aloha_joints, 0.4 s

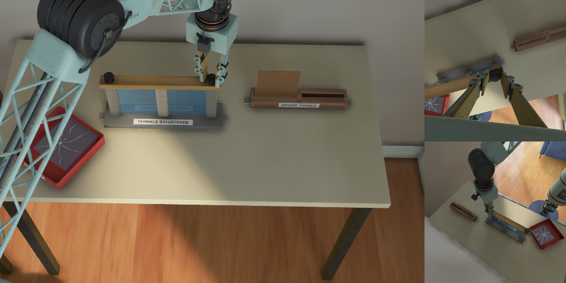R joints 35 46 81 0 53 169, 764 -522 223, 0 -1 -100, -40 -92 1, 38. Torso joints 161. Camera -313 -532 1614, 52 0 -85, 2 -100 1
[0.616, 0.801, 1.417, -0.008, 0.923, 2.943, 0.21, 0.161]

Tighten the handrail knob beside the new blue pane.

[0.618, 0.804, 1.410, -0.003, 0.933, 2.528, 0.21, 0.161]
